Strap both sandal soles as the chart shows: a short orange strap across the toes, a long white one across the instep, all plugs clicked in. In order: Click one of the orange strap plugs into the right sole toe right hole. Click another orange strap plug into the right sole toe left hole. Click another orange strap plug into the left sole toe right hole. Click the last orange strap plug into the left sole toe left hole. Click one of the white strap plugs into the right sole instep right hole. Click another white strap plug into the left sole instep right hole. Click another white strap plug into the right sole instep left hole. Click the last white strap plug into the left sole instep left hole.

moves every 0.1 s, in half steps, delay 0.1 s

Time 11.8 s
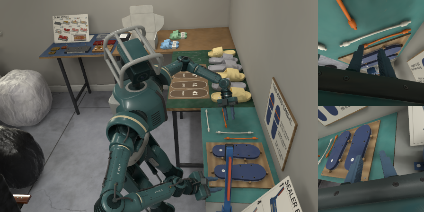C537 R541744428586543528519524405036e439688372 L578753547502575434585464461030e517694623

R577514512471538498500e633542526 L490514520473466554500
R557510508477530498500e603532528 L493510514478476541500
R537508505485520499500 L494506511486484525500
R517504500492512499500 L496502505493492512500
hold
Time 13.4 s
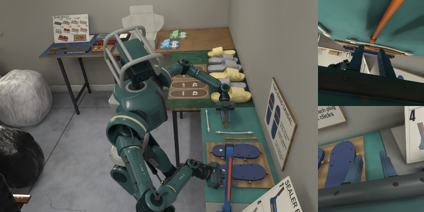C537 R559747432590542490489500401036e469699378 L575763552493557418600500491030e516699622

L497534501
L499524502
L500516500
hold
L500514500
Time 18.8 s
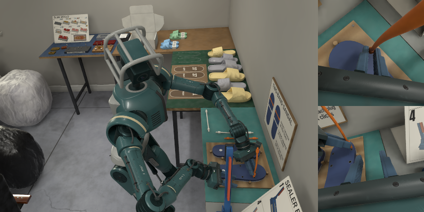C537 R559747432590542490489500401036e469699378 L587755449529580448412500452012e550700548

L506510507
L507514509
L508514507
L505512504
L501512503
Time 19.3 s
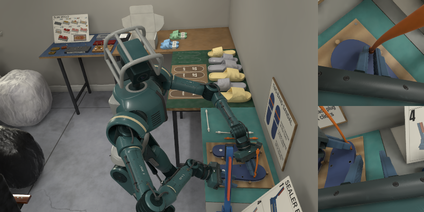C537 R559747432590542490489500401036e469699378 L588758451529580448412500452012e550701549

L499516502e500502496
L500520500e498500499
L500524500e497506497
L500528500
L499530502
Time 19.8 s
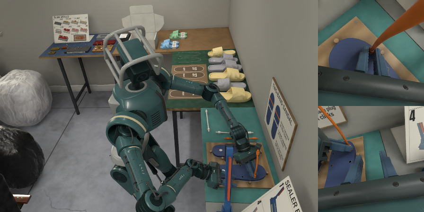C537 R559747432590542490489500401036e469699378 L588761451530579447412500452012e549702549

L499532502
L499526504
hold
hold
L499518502
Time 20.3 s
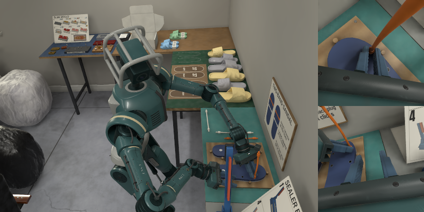C537 R558747432590542490489500401036e469699378 L588762451530579446412501452012e549703549

L499508502
L499500502
L499492502
L499490502
hold
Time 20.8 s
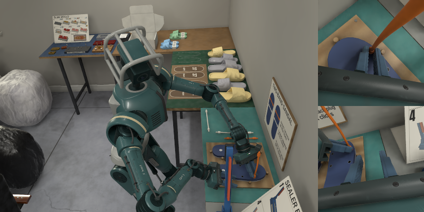C537 R559747432590542490489500401036e469699378 L588761451529580448412500452012e549703549

hold
hold
L500500500
L500504500500500500507
L500506500
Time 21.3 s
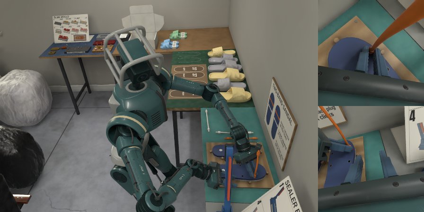C537 R559747432590542490489500401036e469699378 L588761451529580448413500452012e549702549

L500506500500500500515
R501498503504500501500
R500496504509502499500 L500502500500500500509
R502486511525506496500
R502476522543512493500 L500500500
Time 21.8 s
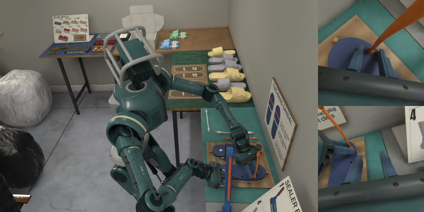C537 R559747432590542491488505401036e469699378 L588762451529580448413500452030e549703548

R503466531560516488500 L499490508506504496500
R502464535572518484500 L497478520512512492500
R503462533575516481500 L494462538523524485500
R502464529574516479500 L494454555532534478500
R504468525572514478500e486532508 L499454566538540472500
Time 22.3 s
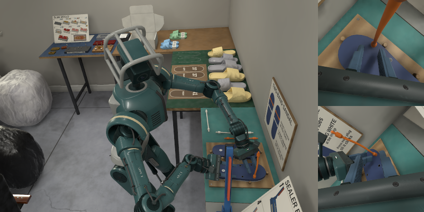C537 R560737440594533501479562424036e467704379 L587756457530584454408513464030e551698551

R504472523573512476500e488534510 L504462576544544469500
R505474521572510473500 L509470584546546468500
R506476519570508473500e490530509 L514476588546548468500e504444540
R509478516570504473500e485550522 L516484594548548469500e501448543
R512482513570502473500e481560527 L520488595549548467500e498456546
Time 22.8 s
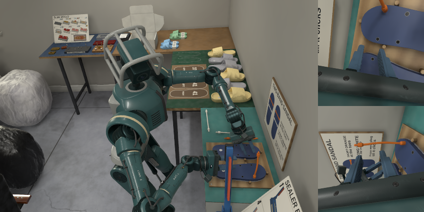C537 R561730446599508506493598481036e464713382 L589747478539589475411543515030e553684562

R511488511570498473500e484558530 L522496596547546466500e494466549
R514484509571496471500e492550533 L526500597546546468500e492470550
R517488506570494473500e497550537 L527508593546546468500e490476550
R521490506571492475500e504546540 L528512590546546468500e490482545
R524492505573488476500e511542540 L529518581546546468500e489488541
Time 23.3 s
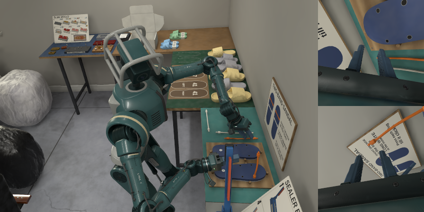C537 R565726449598480505516588545036e460728390 L594747504557582491443547568030e551674575

R526494503573486476500e517536540 L530524575546546468500e489494534
R530496500574484479500e521532540 L527530564545546470500e492514533
R532498499576482479500e526526540 L527532553544546469500e491532535
R533500497575482483500 L523538541542544469500e493546531
R534500496569482487500e516510519 L521538529538540472500e491548524
